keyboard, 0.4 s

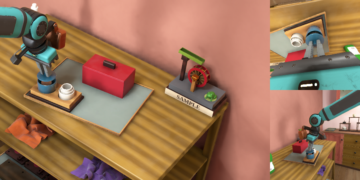R -218 928 1229, 14 96 24, -86 0 51, 13. Camera 1032, 6 62 78, 100 -9 0

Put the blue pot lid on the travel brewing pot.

> d1 f14 s1 x4
